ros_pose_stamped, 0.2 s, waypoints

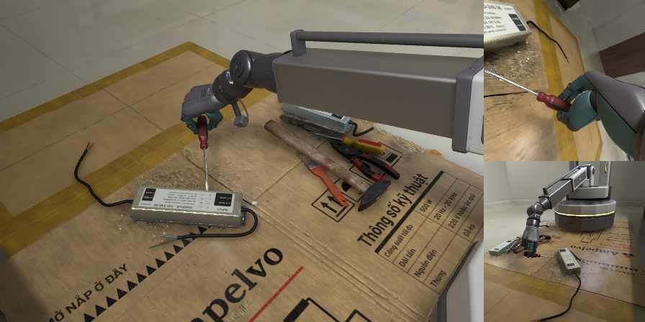R 893 -22 91, 25 -25 -93, 76 65 3, 16, tips 11 32 121, 25 61 122, 7 64 123, -8 29 64, -17 31 56. Camera 325 434 655, 51 -53 -68, -72 -69 0
pose: {position: {x: 0.8933, y: -0.0217, z: 0.0912}, orientation: {x: 0.413, y: 0.893, z: -0.061, w: 0.170}}
gripper: {position: 0.0157}
thumb: {thumb_x: 0.0113, thumb_y: 0.0322, thumb_z: 0.1211}
index: {index_x: 0.0247, index_y: 0.0615, index_z: 0.1221}
middle: {middle_x: 0.0067, middle_y: 0.0642, middle_z: 0.1231}
ring: {ring_x: -0.0078, ring_y: 0.0287, ring_z: 0.0641}
little: {little_x: -0.0170, little_y: 0.0310, little_z: 0.0563}

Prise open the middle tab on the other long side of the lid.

pose: {position: {x: 0.8847, y: -0.0156, z: 0.1099}, orientation: {x: 0.428, y: 0.871, z: -0.079, w: 0.228}}
gripper: {position: 0.0009}
thumb: {thumb_x: 0.0194, thumb_y: 0.0723, thumb_z: 0.0971}
index: {index_x: 0.0206, index_y: 0.0436, index_z: 0.1152}
middle: {middle_x: 0.0046, middle_y: 0.0372, middle_z: 0.1081}
ring: {ring_x: -0.0082, ring_y: 0.0292, ring_z: 0.0632}
little: {little_x: -0.0163, little_y: 0.0308, little_z: 0.0580}
